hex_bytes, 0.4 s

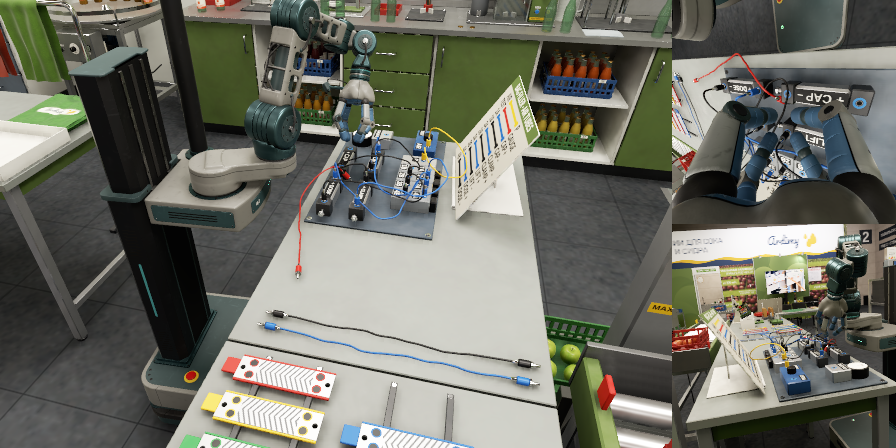R 44 602 1274, -13 87 -47, 85 34 40, 31, tips 0 -25 157, 26 0 157, 0 25 157, -26 0 157. Base. Camera 1584, 0 59 81, 100 1 0

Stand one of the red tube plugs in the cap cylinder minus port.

7E35618EB7939EFA71DAE8008117FA7E88007F48007E97F48248007F2800800800
